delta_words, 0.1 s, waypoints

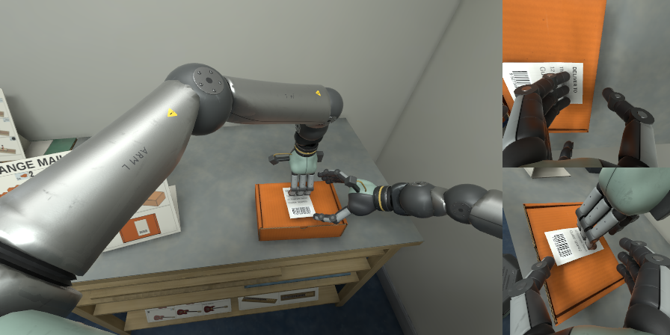R 202 564 413, -68 57 46, 30 -35 89, 100, tips 0 -60 145, 23 57 147, 0 57 147, -23 57 147. L 140 591 489, -2 100 6, -5 -6 100, 51, tips 0 35 145, 23 -33 147, 0 -34 146, -23 -33 146. Base. Camera 686, 0 73 68, 100 0 0

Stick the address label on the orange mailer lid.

R right 22 down 2 away 4 open 1t500499500i500500500m500500500r500500500 L down 6 near 1 tipaway 1 cw 1 open 1t500500500i500500500m500500501r500496502 B500500499
